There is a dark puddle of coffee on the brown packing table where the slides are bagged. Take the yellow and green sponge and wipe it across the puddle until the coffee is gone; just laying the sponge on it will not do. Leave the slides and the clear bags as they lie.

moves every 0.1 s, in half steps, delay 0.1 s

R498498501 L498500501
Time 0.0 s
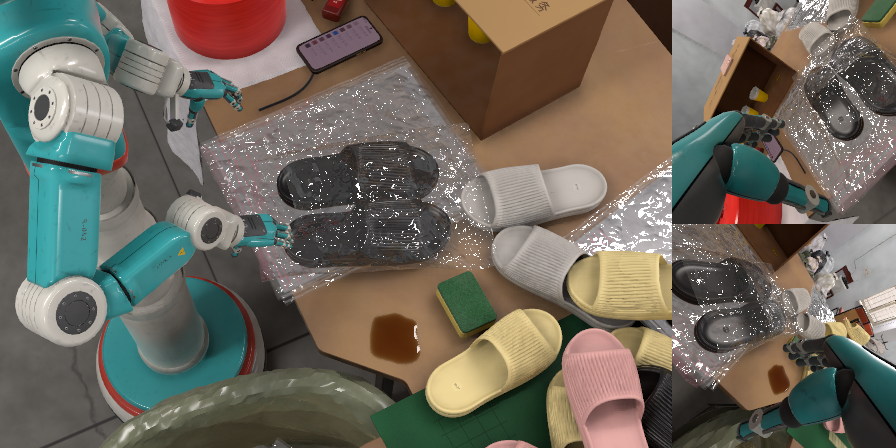C562 R469781392499600500591500541063t510492581i514569582m503570583r492570580l481569568e417731348 L453763437500600500409499460063t510508581i514431582m503430583r492430580l481431568e408754467

Rt500499500i500502500
Rt500495498i500507497m500504498r500502499 L496498502
Rt499489494i500513493m500510495r500507496l500504498
Rt499486491i500514491m500512492r500512493l499508494
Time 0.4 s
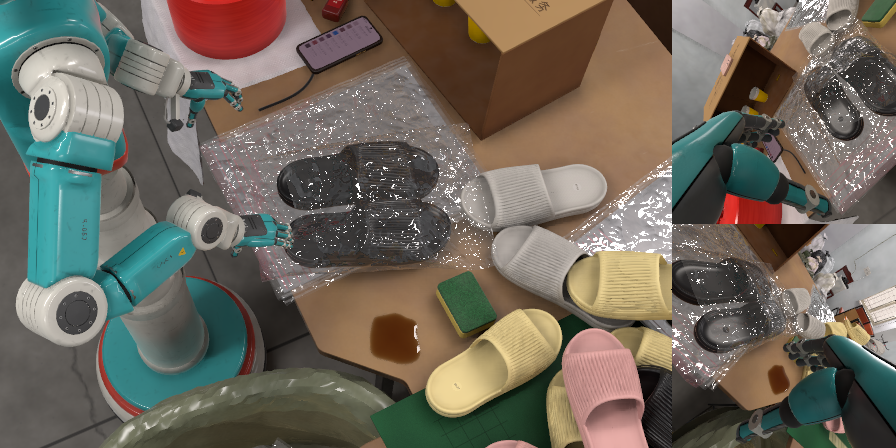C562 R469781392499600500591500541063t510491581i514571582m503571582r492570580l481569568e417731348 L453763437500600500409499460063t510508581i514431582m503430583r492430580l481431568e408754467

Rt500488491i500512491m500512492r500513492l498513489
Ri500508493m500510493l499510490
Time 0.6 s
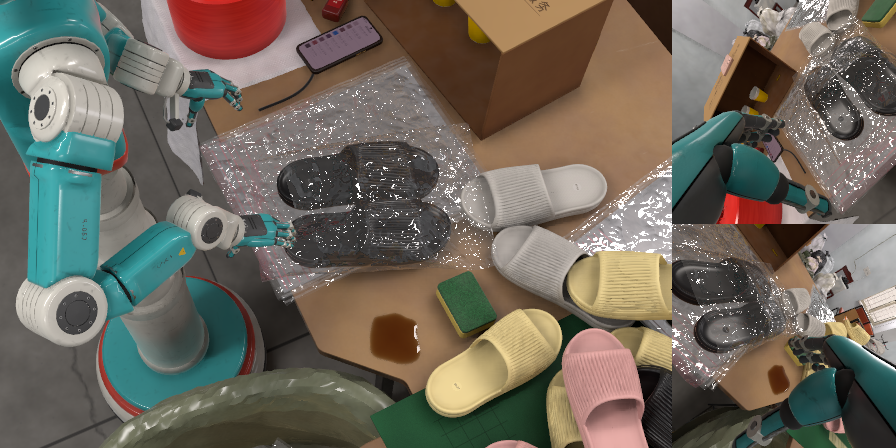C562 R469781392499600500591500541063t509482576i514579577m503578578r492577577l481572566e417731348 L453763437500600500409499460063t510508581i514431582m503430583r492430580l481431568e408754467

Ri500505494r500507494
Rt500499498i500503496
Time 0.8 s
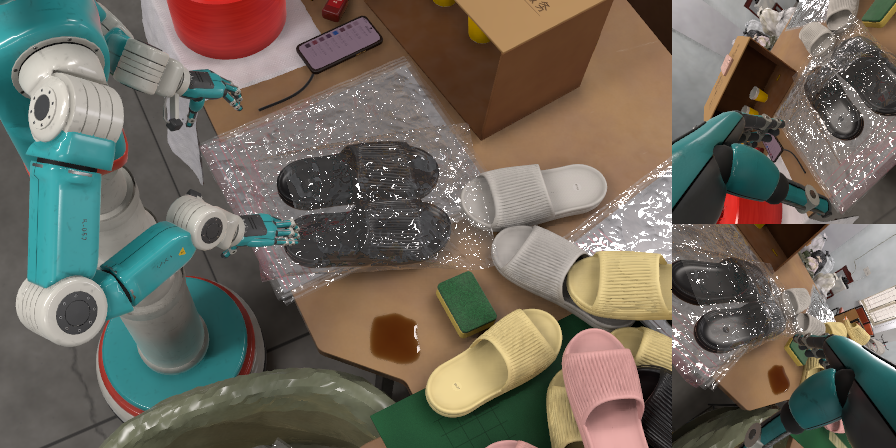C562 R469781392499600500591500541063t509477571i514584574m502585573r492584572l480579559e417731348 L453763437500600500409499460063t510508581i514431582m503430583r492430580l481431568e408754467

Rt500499499l499502497
Rt501500500i500499500m500498501r500499501
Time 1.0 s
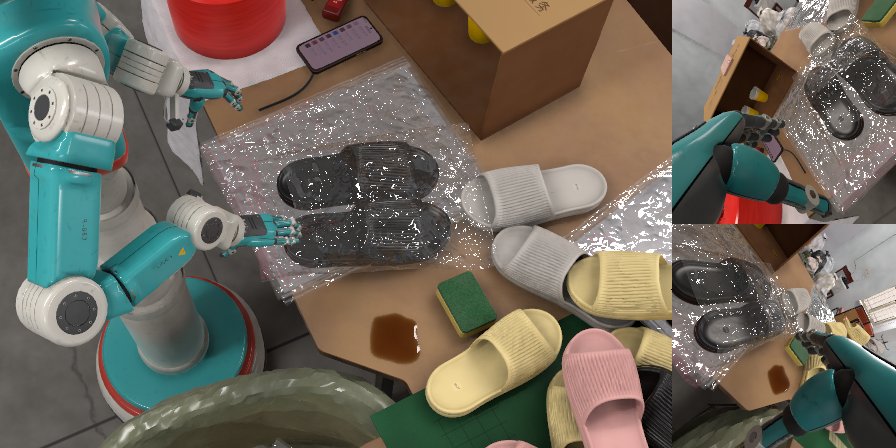C562 R469781392499600500591500541063t510476570i514586571m502588571r492587569l481580558e417731348 L453763437500600500409499460063t510508581i514431582m503430583r492430580l481431568e408754467

R508502502499500498500t500504504i500495504m500494504r500495504l501498502 L498496501501500497500
R524504503 L498492501502500495500
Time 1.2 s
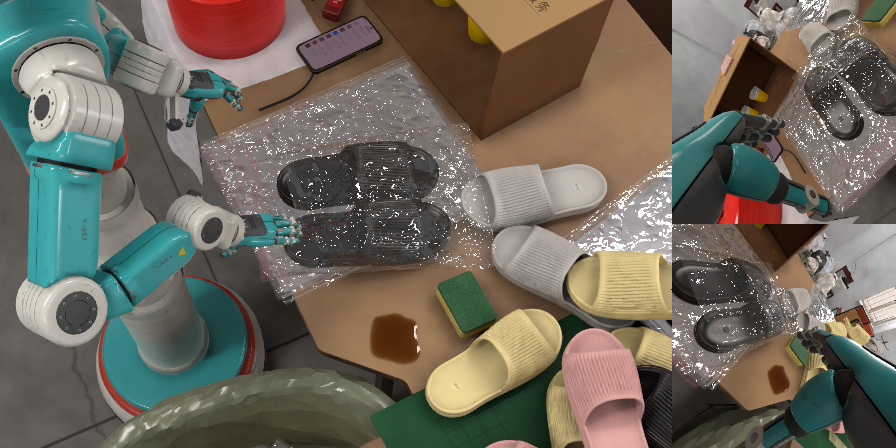C562 R469781392499600500591500541063t510475570i514587570m502588571r492588568l480580558e417731348 L453763437500600500409499460063t510508581i514431582m503430583r492430580l481431568e408754467

R547510506496498497500i500495504m500495504r500495504 L501488502503500494500e501500493
R568514508495496496500t500502502m500497502 L502482504504500491500e498502488
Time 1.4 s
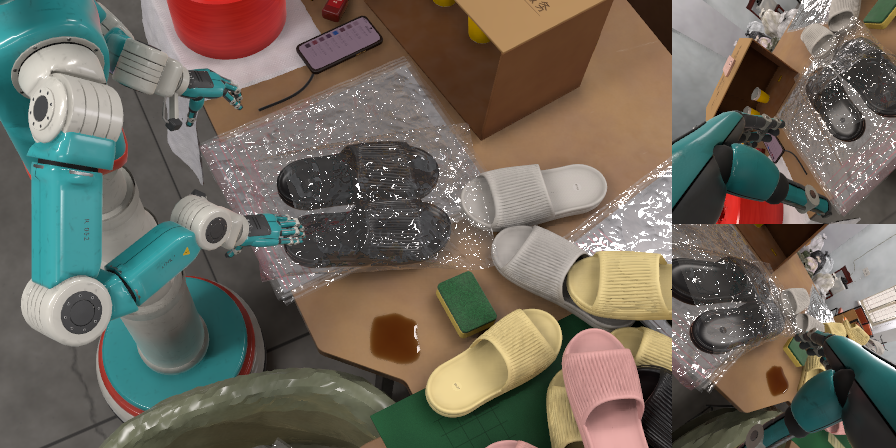C562 R472782393500600500591500541063t510478573i514583573m502583574r492584572l481578560e419732349 L453763437501600500409501459063t510508581i514431582m503430583r492430580l481431568e408754467

R582516507494496494500t500502501 L502476504505500488500e498502488
R587516509494498494500i500498501 L502472504506500485500e501500490
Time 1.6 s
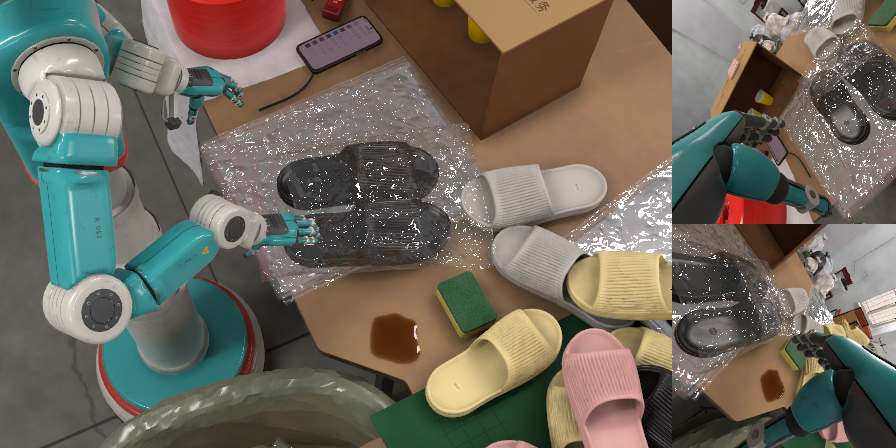C562 R479783394501600498591500542063t510480574i514581575m503581576r492582573l481577561e426735350 L453761438504600502409505460063t510508581i514431582m503430583r492430580l481431568e408754466

R587518509494498494500t500507503i500494502m500497501 L502470504506500483500e504498491
R586520507494496494500t500500501i501500500m501500500 L505466504507500480500e507498492
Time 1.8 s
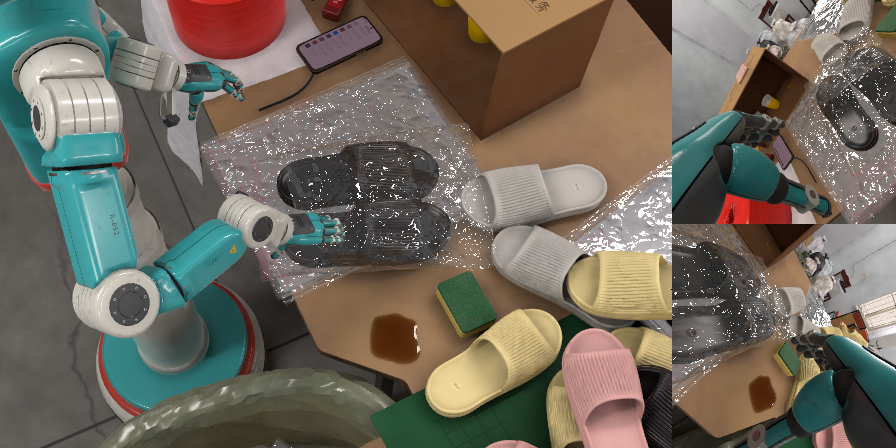C562 R489785394503600496590499543063t510481575i514580576m503581576r492581574l481577561e433737353 L454758438509599504409510460063t510508581i514431582m503430583r492430580l481431568e408754465

R585522501494496494500t500499500i500502499m500501500 L505464504509500479500e505498488
R584524495496496493500 L504466503508500482500e506498490
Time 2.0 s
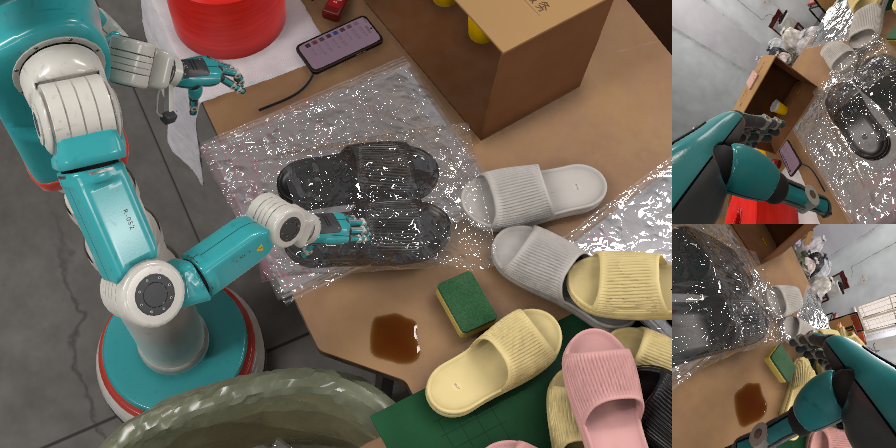C562 R498788395505600494590498544063t510484577i514577577m503579577r492581574l481577561e440739357 L455755438516598507410518460063t510508581i514431582m503430583r492430580l481431568e408754464

R581528485496498493500t500499499 L502472504507500484500
R573534476494498494500 L502476504506500485500
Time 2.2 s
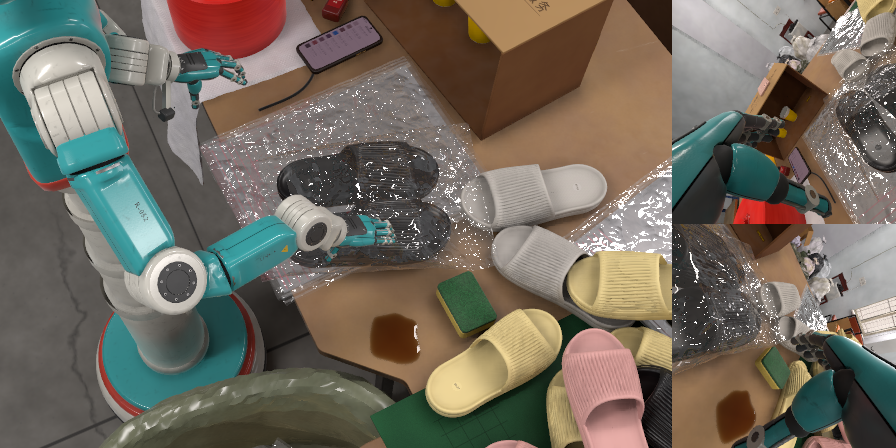C562 R508791395507599492589497545063t510482576i514580576m503581577r492581574l481578561e446740362 L456751439523597510411525461063t510508581i514431582m503430583r492430580l481431568e409754463

R557532471494498494500 L502480504503500489500
R540526473495498496500 L499486503502500492500
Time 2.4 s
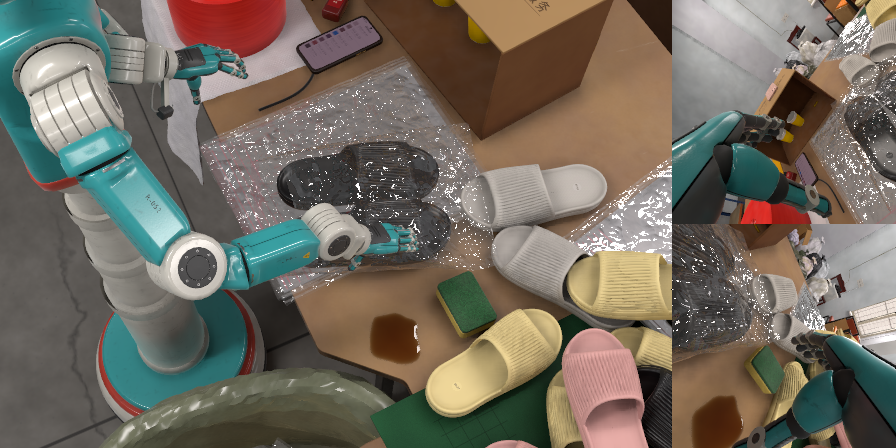C562 R516794392509599491589496546063t510481575i514580576m503581577r492581574l481578561e452740367 L457748439528595512413531461063t510508581i514431582m503430583r492430580l481431568e410754463

R523514483 L498492501
R507504492498500496500
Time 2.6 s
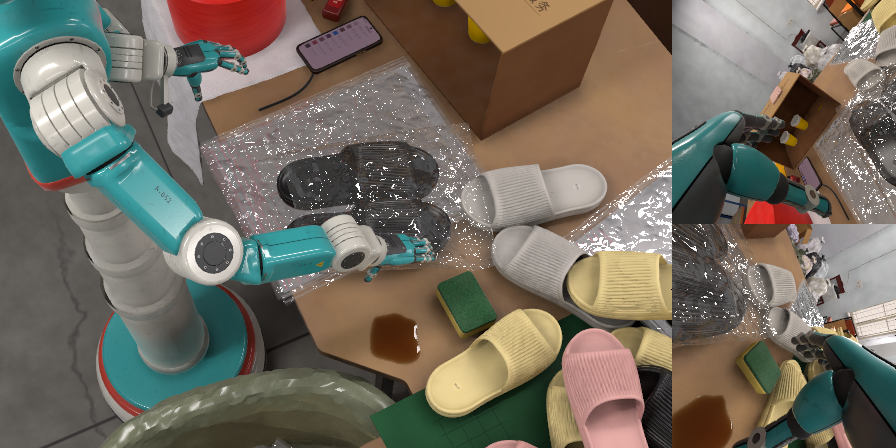C562 R521797389511599490588495547063t510481575i514580576m503581577r492581574l481578561e456740371 L457747439531594513414533462063t510508581i514431582m503430583r492430580l481431568e411754463

R497500499499500498500 L496498502
R494498501
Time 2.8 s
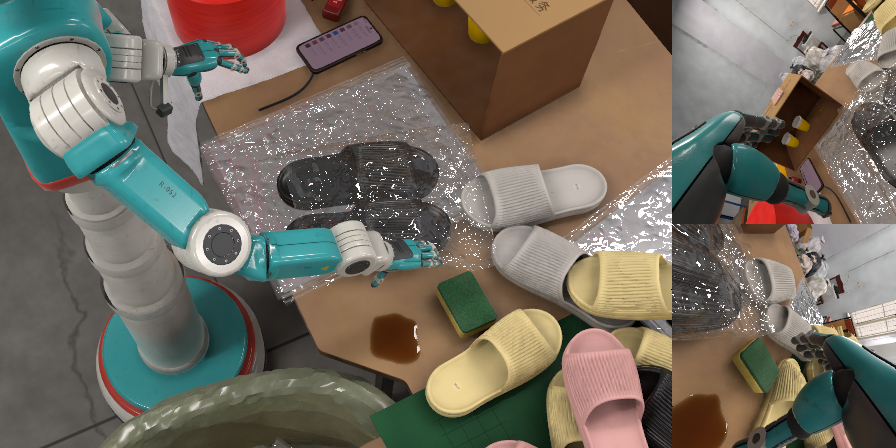C562 R523798388512599489588494547063t510481575i514580576m503581577r492581574l481578561e457739372 L457746439531594513414534462063t510508581i514431582m503430583r492430580l481431568e411754463

hold
hold
